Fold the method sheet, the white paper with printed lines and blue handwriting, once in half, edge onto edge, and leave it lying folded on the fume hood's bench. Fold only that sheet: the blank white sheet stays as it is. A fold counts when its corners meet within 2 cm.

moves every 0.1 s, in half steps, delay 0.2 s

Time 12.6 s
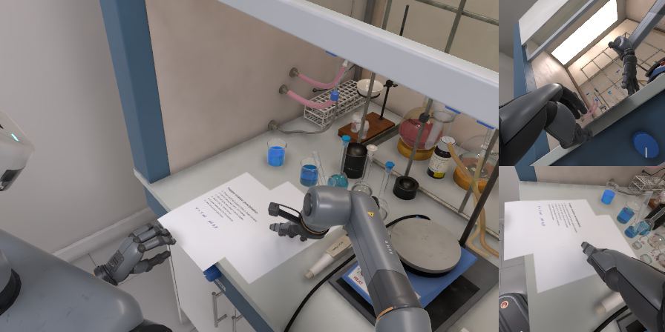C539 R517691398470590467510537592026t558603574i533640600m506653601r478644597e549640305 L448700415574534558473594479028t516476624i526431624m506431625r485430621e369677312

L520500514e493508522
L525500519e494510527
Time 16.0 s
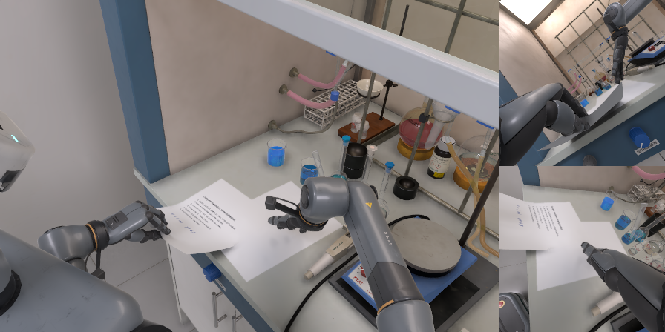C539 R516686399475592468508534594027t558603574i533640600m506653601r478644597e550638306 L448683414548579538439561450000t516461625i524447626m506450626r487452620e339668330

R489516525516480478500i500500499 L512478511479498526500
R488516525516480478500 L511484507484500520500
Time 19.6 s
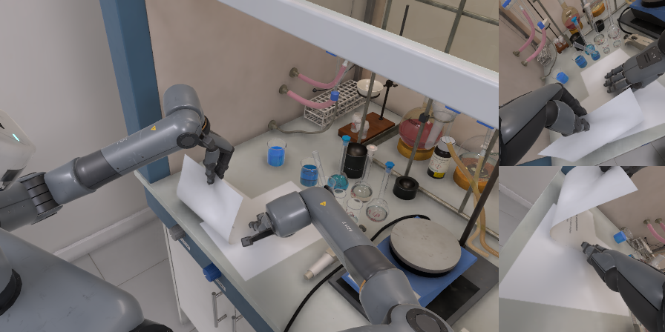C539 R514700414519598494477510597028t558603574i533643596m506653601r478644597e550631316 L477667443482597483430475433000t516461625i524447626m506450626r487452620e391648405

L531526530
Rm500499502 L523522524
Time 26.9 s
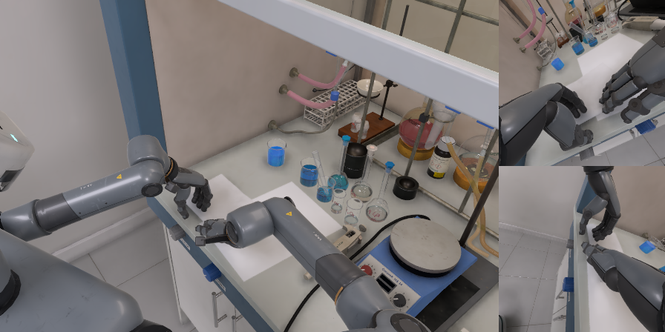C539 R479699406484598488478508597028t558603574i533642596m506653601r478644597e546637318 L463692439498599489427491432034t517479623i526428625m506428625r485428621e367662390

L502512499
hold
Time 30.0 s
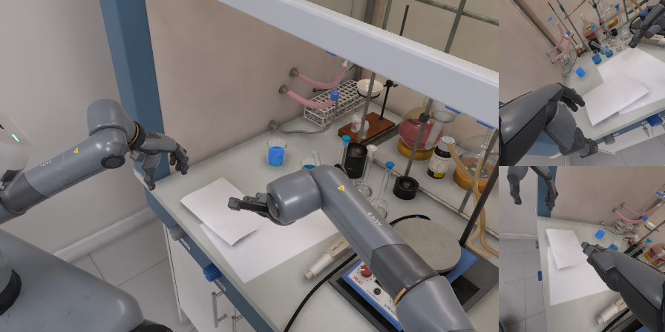C539 R503669396481598491508511599028t558603574i533642596m506653601r478644597e556617299 L449663439500600500431500428070t516496623i527410625m506410625r484410621e356654392

done
